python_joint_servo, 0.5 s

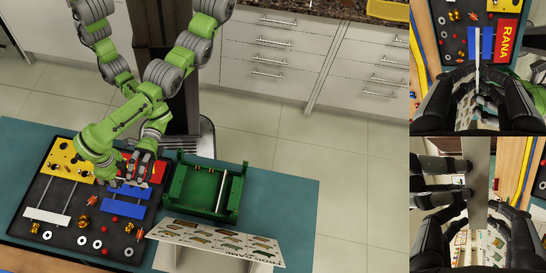R joints -37 -24 43 85 88 64 52, 585 -66 290, 96 -26 -7, -7 2 -100, 36, tips 19 -26 146, 18 26 146, -18 26 146, -18 -26 146. L joints -33 54 34 21 121 148 138, 575 -126 309, -7 2 -100, -96 26 7, 0, tips 19 7 146, 18 -9 146, -18 -8 146, -18 7 146. Torso joints 760. Base. Camera 1058 139 1363, -51 1 -86, 3 100 0
right.servo_j([-0.648, -0.417, 0.759, 1.486, 1.538, 1.121, 0.899])
right.gripper.move(0.036)
right.move_thumb(0.019, -0.026, 0.146)
right.move_index(0.018, 0.026, 0.146)
right.move_middle(-0.018, 0.026, 0.146)
right.move_ring(-0.018, -0.026, 0.146)
left.servo_j([-0.570, 0.938, 0.596, 0.367, 2.115, 2.584, 2.402])
left.gripper.move(0.000)
left.move_thumb(0.019, 0.007, 0.146)
left.move_index(0.018, -0.009, 0.146)
left.move_middle(-0.018, -0.008, 0.146)
left.move_ring(-0.018, 0.007, 0.146)
torso.move(0.760)
base.move(0.000, 0.000, 0.000)

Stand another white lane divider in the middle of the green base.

right.servo_j([-0.821, -0.571, 0.771, 1.622, 1.402, 1.319, 0.887])
right.gripper.move(0.040)
right.move_thumb(0.019, -0.027, 0.146)
right.move_index(0.018, 0.028, 0.146)
right.move_middle(-0.018, 0.028, 0.146)
right.move_ring(-0.018, -0.028, 0.146)
left.servo_j([-0.571, 0.937, 0.598, 0.367, 2.113, 2.586, 2.403])
left.move_thumb(0.018, -0.019, 0.130)
left.move_index(0.018, 0.026, 0.122)
left.move_middle(-0.018, 0.031, 0.120)
left.move_ring(-0.018, -0.029, 0.120)
